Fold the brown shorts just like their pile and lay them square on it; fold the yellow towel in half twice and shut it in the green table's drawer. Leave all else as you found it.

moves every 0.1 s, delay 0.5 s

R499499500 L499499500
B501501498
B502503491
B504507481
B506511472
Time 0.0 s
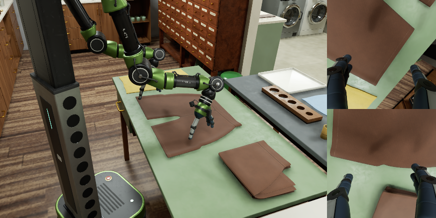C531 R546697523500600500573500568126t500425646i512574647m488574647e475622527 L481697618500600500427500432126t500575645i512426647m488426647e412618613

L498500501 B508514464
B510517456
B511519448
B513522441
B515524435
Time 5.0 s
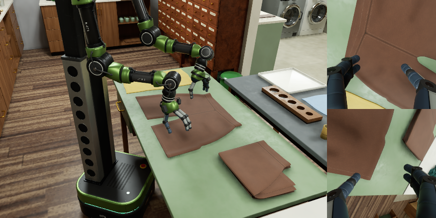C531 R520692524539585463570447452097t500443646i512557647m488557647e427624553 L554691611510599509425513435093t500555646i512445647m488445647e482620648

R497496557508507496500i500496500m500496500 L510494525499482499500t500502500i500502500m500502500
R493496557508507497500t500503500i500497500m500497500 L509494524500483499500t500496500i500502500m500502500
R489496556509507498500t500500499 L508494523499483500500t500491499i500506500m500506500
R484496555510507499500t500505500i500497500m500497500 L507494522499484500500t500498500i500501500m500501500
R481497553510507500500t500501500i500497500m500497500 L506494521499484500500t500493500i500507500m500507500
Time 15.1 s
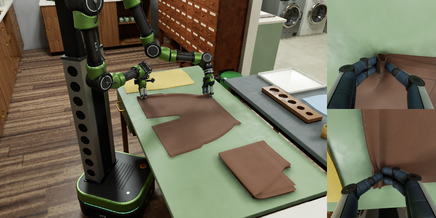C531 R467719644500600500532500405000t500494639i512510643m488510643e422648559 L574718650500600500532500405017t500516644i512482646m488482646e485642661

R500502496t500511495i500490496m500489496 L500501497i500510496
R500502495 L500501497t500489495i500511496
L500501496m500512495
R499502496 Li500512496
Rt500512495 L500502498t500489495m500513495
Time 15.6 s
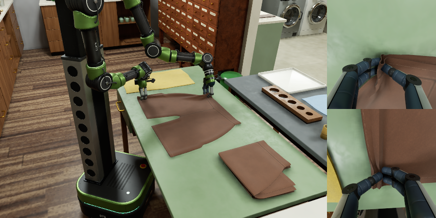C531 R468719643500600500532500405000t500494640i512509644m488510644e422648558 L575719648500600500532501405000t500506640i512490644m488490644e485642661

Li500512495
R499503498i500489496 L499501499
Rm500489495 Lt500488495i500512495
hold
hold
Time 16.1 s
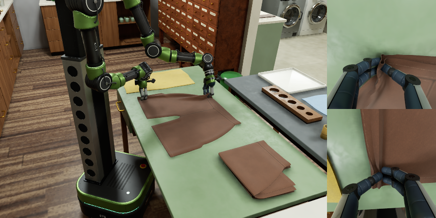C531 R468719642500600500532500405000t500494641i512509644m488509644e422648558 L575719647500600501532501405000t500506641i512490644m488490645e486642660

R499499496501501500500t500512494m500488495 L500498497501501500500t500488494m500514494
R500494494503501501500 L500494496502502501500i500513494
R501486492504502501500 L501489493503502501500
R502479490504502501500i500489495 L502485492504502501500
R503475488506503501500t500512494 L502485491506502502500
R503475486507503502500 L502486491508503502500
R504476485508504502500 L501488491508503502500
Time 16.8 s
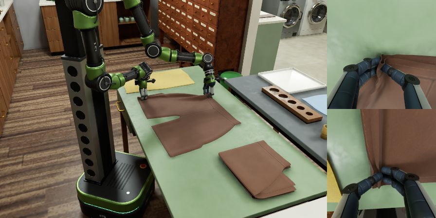C531 R468718641500600501532501405000t500494641i512509644m488509644e421648558 L575718647500600501532501405000t500505641i512490645m488490645e486642660

R505476484507504502500 L501489492508503502500t500488494
R506476484507503502500 L501490493507503502500
R506477484506503501500 L501491494506503501500
R506477484505502501500 L501492494505502501500i500513495
R506477484505502501500 L501492494505502501500
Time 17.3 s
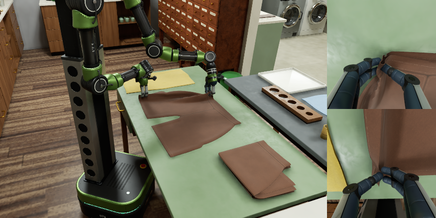C531 R470708636497599511527511404000t500495641i512508644m488509644e416648552 L576713644497599511527511404000t500505641i512491645m488491645e488642658

R506477484505502501500 L501492493505502501500
R506477484504502501500 L500493493505502501500t500487494i500513494
R506477484504502501500 L500493494504502501500
R506477483504502501500 L501492494504502501500m500513495
R506477484504502501500 L501492494504502501500
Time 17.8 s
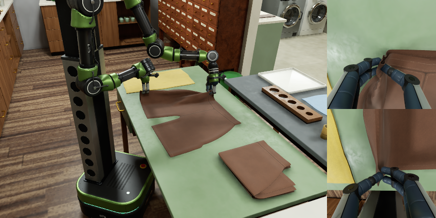C531 R473698629496598520523520405000t500495641i512508644m488509644e411647548 L577709641495598520524520405000t500505641i512491645m488492645e490641656

R506478484504502501500 L500493494504501501500
R505481487503502501500 L500494495504501501500t500487493i500514494
R503486490 L500495496503501501500
R501491494501501500500 Lm500513494
hold
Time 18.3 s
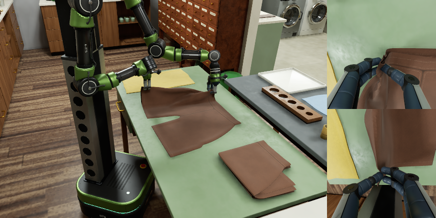C531 R476688622495596527519527406000t500495641i512508644m488509644e407647548 L578706638495596526520527406000t500505642i512491645m488492645e492640653

hold
hold
hold
hold
hold
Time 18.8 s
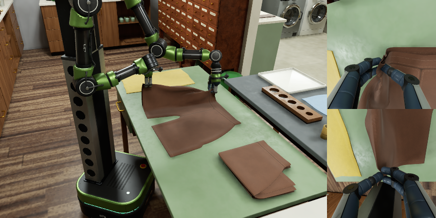C531 R478682619495595530517531406000t500495641i512508644m488509644e406647549 L578705637494595530519531407000t500505642i512491645m488492645e493639652

R500499501
hold
hold
hold
hold
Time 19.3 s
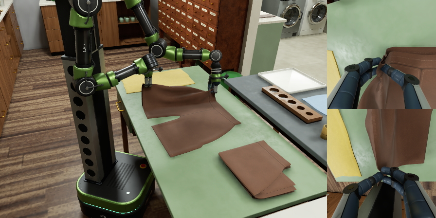C531 R478682618495595530517531406000t500495641i512508644m488509644e406647548 L578705637494595530519531407000t500505642i512491645m488492645e493639652

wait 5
B501499500
B504493503
B508485508
R499500497 B512476514
B516469518
B520461522
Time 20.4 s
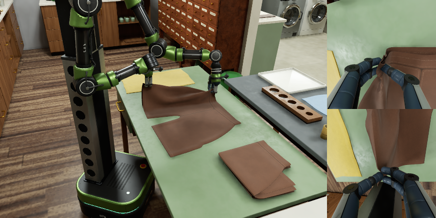C531 R478682619495595530517530406000t500495641i512508644m488509644e407647548 L578705637494595530519531407000t500505642i512491645m488492645e493639652

B524455525
L499499499 B527450528
B529446531
B531442533
B532440534
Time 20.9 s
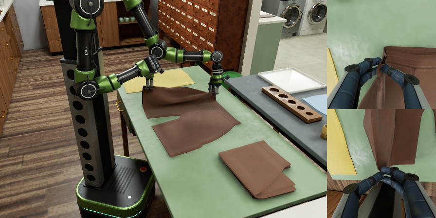C531 R480682607493595530522530407000t500495641i512508644m488509644e413647533 L579705630492595530524531408000t500505642i512491645m488492645e494639641

B533439535
B533440535
B532441534
B531443532
B529447530
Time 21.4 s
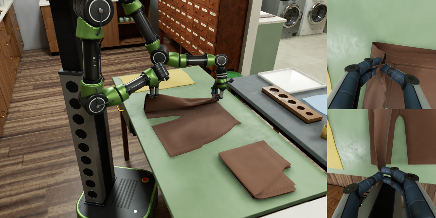C531 R486682584490595529532530410000t500495641i512508644m488509644e425647507 L582705618489595529533531411000t500505642i512492645m488492645e496639622

Ri500489495 B526452527
B522458524
B518465521
B514472516
B511479512
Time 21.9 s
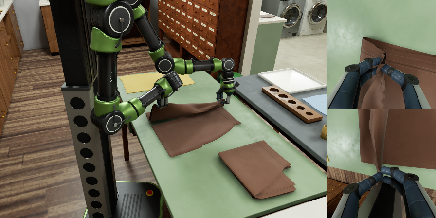C531 R497682557487595528543531415000t500495641i512508644m488509644e446647473 L588704603485595527544531416000t500505642i512492645m488492645e501639596

B507488507
hold
hold
hold
hold
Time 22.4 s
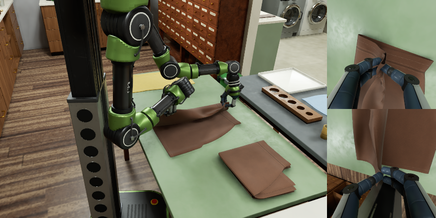C531 R506682540484595526550531419000t500495641i512508644m488509644e464647450 L592704593483595526551531420000t500505642i512492645m488492645e507639577

hold
hold
hold
hold
hold
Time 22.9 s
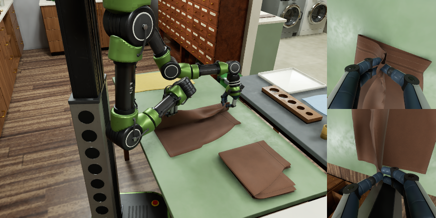C531 R506682540484595526550530419000t500495641i512508644m488509644e465647449 L592704594483595526552531420000t500505642i512492645m488492645e508639577

R500502496502501501500 L499499498502501500500
R502505491504502502500 L501500496504501500500
R504509484508503503500 L503501492507503500500
R506512480510503504500 L504501489510503500500
R507514478512504505500 L504502488511504500500
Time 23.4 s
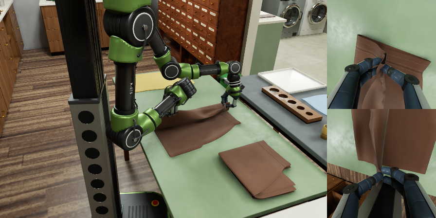C531 R506682540484595526550531419000t500495641i512508644m488509644e465647449 L592705594483595526551531420000t500505642i512492645m488492645e508639577

R507515478513505505500 L504502487512504500500
R506516478513505505500 L505503488512505500500
R506517479513505505500 L505503488513505500500
R506518480513505505500 L505504489513505501500
R506518481513505506500 L504504489513505501500
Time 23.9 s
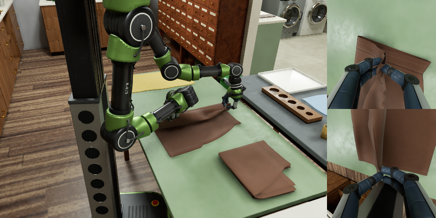C531 R508686534481591537545542421000t500495641i512508644m488509644e459646447 L594705591484592536548539422000t500505642i512492645m488492645e509639574

R506518482512505505500 L504504489512504500500
R505519483511504505500t500512494 L504504489512504500500
R505520484510503504500 L504505489512503500500
R505522484509503504500 L504506489512502500500
R505523485508502504500 L504507489511502500500
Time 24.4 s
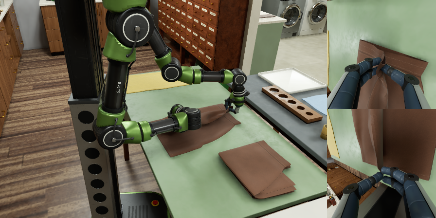C531 R511693526477579556535561429000t500495641i512508644m488508644e452645449 L596707586486583554542554428000t500505642i512492645m488492645e511638569

R504523485508502504500 L505506490511502500500
R504524487508502504500 L504507490511503500500
R503524488508502504500 L504507491511503500500
R502521491506502503500 L502507492510502500500
R501516494505502503500 L502505494508501499500
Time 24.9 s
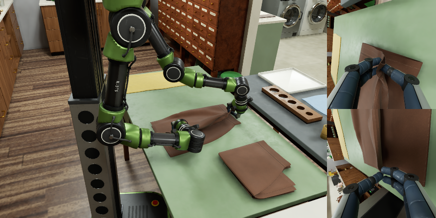C531 R514702519475568569527573438000t500495641i512508644m488508644e453645455 L598709582488572569539567437000t500505641i512492645m488492645e515636564

R500509497
L500500498502501500500
hold
hold
hold
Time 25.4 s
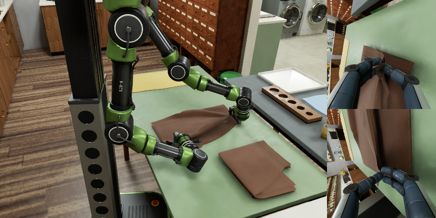C531 R515711514474559577521581445000t500495641i512508644m488508644e460647458 L600712579490561579537576446000t500505641i512492645m488492645e520633560

hold
L499500501
L499500502
L499500502
hold
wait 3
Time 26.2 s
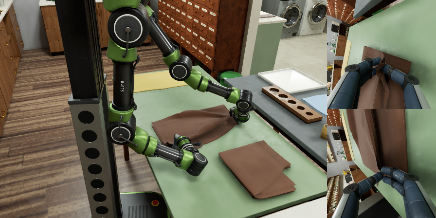C531 R516713514474557578520582446000t500495641i512508644m488508644e462647458 L600713578491559581537577448000t500505641i512492645m488492645e521631558

hold
R500500498 L500499499
R500500497500501500500 L500500498
R500501495 L501500496501500499500
R500501495501502501500 L501500494
R500501494501502501500 L502500493501500499500
R500501494501503501500 L502500493
R500501494 L501500494501500499500
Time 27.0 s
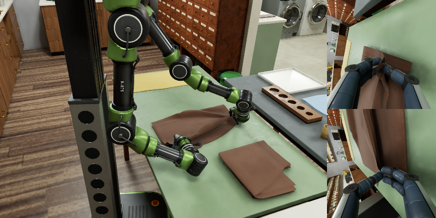C531 R516713514474557578520582446000t500495641i512508644m488508644e462647458 L600713578491559580537577448000t500505641i512492645m488492645e522631558

R499501495 L501500496
hold
L500499499
hold
hold
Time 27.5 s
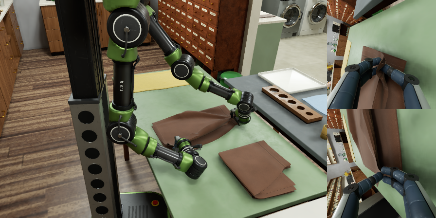C531 R516713511476556579517583447000t500495641i512508644m488508644e462647459 L602713576491558581538577449000t500505641i512492645m488492645e524629557

hold
R499498500500501500500t500511495i500490496m500490496 L499498500t500491496i500510495m500510495
Rt500510495i500491496 Lt500492497i500509496m500509496
R500497499t500506498i500494498m500493498 L500497499t500496499i500506498m500506498
R500497499t500496502i500502500m500501500 L500497499t500505502i500498500m500498500
R500497499t500489504i500506502m500506502 L500496499t500511504i500494501m500494501
R499497499500501500500t500487504i500508502m500508502 Lt500511504i500493501m500493501
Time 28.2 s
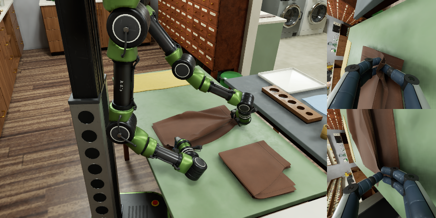C531 R516714510476556579516583447000t500495641i512508644m488508644e462647459 L602713575492557582538577449000t500505641i512492645m488492645e525628556

R499497499t500488503i500508502m500509502 L499497499t500512502i500492501m500491501
R499497499t500494501 L499497499t500505500i500495500m500495500
Rt500495500i500505500m500505500 L499497499t500505500i500495500m500495500
R500498498500501500500i500504500m500504500 L499497499t500503500i500496500m500496500
R501497495500502500500t500496500i500504500m500504500 L500496496t500504500i500496500m500496500
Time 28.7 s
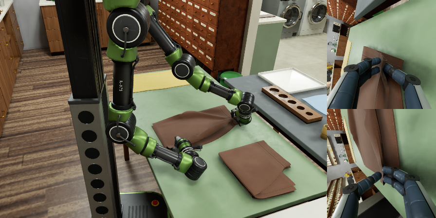C531 R516712510477556580516583446009t500487644i512513646m488513646e461647460 L602712574492557582538577449009t500513645i512487646m488487646e524629556

R501496491499503500500t500496500i500504500m500504500 L501495492499501499500t500504500i500496500m500496500
R502496488499504499500i500504500m500503500 L502494489499501498500t500504500i500496500m500496500
R502496487499504499500t500497500i500504500m500503500 L502494488498501498500t500504500i500496500m500496500
R502497487499504500500t500497500i500504500m500503500 L502495487499501498500t500503500i500496500m500496500
R502497487499504500500t500496500i500504500m500504500 L502495487499501498500t500503500i500496500m500496500
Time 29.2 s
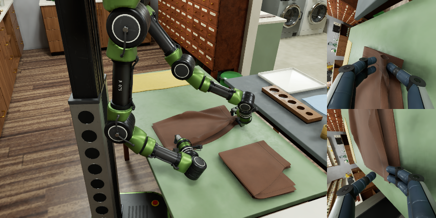C531 R517711509478556580515583446025t500478645i512520647m488521647e460647460 L602711574492557582538577449025t500522646i512480647m488480646e524629556

R503497487499504500500i500504500m500504500 L502495487499501498500t500503500
R503497487500504500500 L502494489498501498500i500498500m500498500
R501497491500503500500t500499500i500501500 L501496492
hold
hold
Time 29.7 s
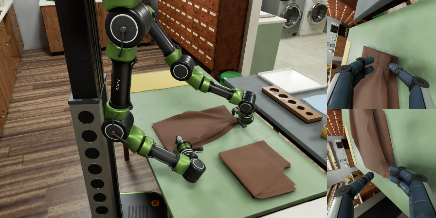C531 R518710504483557580512582444034t500474645i512525647m488525647e458646462 L604710569494559581539576448035t500526646i512475647m488475647e523629555

hold
hold
hold
R500500501
hold
